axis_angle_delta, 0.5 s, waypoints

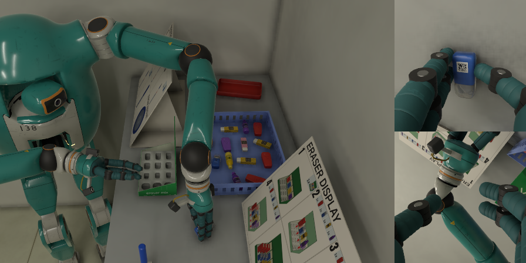R 444 175 153, 63 78 -1, -64 50 -58, 39, tips 0 -29 145, 12 28 147, -12 28 147. L 586 309 22, 17 1 -98, -98 -4 -18, 20, tips 0 23 144, 12 -15 157, -12 -13 157. Base. Camera 1104 35 862, -68 34 -65, 43 90 2

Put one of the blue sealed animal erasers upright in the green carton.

right position: 0.0 0.0 0.0; gripper: 4.0; thumb: 0.0 0.0 0.0; index: 0.0 0.0 0.0; middle: 0.0 0.0 0.0
left position: -0.2 0.0 3.0; rotation: 0.01 1.00 -0.07 0.1; gripper: 0.5; thumb: 0.0 -0.4 -0.1; index: 0.0 0.4 -0.1; middle: 0.0 0.5 -0.1
base: 0.0 0.0 0.0
